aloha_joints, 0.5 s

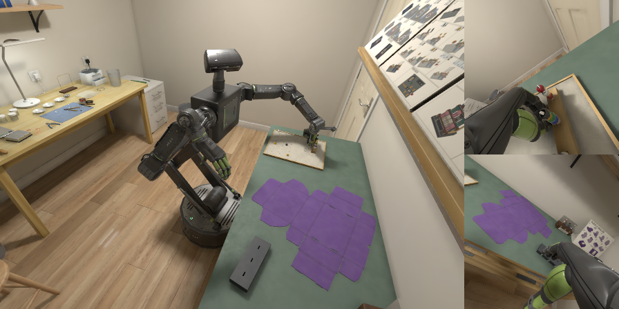R joints -25 68 82 128 94 -110 18, 256 -441 250, 0 0 -100, 100 0 0, 96, tips 15 -12 123, 21 106 124, 4 106 125, -13 107 122, -28 104 102. L joints 96 34 -115 73 79 -101 145, 536 337 25, 1 1 -100, 29 -96 0, 7, tips 15 -34 125, 23 -57 125, 6 -55 125, -10 -40 63, -21 -39 56. Torso joints 356. Base. Camera 588 -1036 835, -32 73 -60, 89 45 6
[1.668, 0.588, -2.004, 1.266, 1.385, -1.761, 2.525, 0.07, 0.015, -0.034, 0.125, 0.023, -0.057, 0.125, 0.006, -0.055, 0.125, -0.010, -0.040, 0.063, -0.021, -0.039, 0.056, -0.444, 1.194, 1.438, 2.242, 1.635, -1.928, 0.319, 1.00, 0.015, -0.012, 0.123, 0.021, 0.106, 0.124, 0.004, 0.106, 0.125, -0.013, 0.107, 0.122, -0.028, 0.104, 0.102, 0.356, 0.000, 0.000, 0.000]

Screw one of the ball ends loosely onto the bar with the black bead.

[1.684, 0.593, -1.999, 1.275, 1.389, -1.782, 2.519, 0.00, 0.016, -0.043, 0.122, 0.023, -0.054, 0.124, 0.006, -0.051, 0.124, -0.010, -0.041, 0.059, -0.021, -0.041, 0.052, -0.444, 1.193, 1.439, 2.242, 1.635, -1.928, 0.318, 1.00, 0.015, -0.012, 0.123, 0.021, 0.106, 0.124, 0.004, 0.106, 0.125, -0.013, 0.107, 0.122, -0.028, 0.104, 0.102, 0.356, 0.000, 0.000, 0.000]
